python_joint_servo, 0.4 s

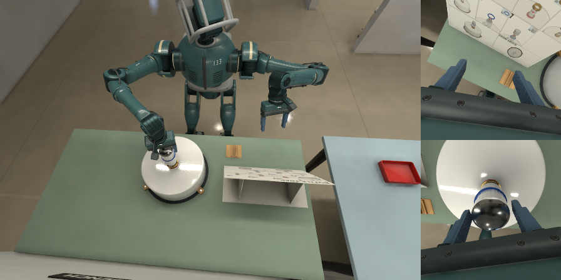R joints 112 26 -102 74 -71 92 29, 538 -139 990, 1 0 -100, 31 -95 0, 71. L joints 99 73 -69 124 -93 102 64, 410 321 1028, 39 9 -92, 26 -97 2, 83. Torso joints 300. Base. Camera 881 102 1736, -48 -6 -87, -7 100 -3
right.servo_j([1.947, 0.449, -1.784, 1.299, -1.237, 1.614, 0.510])
right.gripper.move(0.071)
left.servo_j([1.724, 1.267, -1.205, 2.164, -1.620, 1.786, 1.121])
left.gripper.move(0.083)
torso.move(0.300)
base.move(0.000, 0.000, 0.000)

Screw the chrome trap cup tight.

right.servo_j([1.903, 0.456, -1.711, 1.298, -1.288, 1.652, -0.386])
